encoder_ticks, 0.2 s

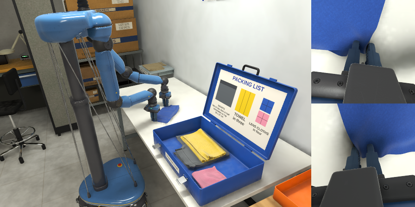R joints -22 -4 91 0 -87 -23, 385 -93 14, 1 -1 -100, 71 -71 1, 16. L joints -14 27 49 0 -76 -122, 567 94 13, 2 -1 -100, -70 71 -2, 16. Torso joints 787. Base. Camera -82 -1482 850, 30 85 -43, 93 -36 -7
1796,2004,3089,2042,1057,1789,16,1891,2359,2606,2052,1189,662,16,787,0,0,2048

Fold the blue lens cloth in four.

1802,2008,3075,2044,1061,1783,16,1887,2373,2573,2047,1201,666,13,786,0,0,2048
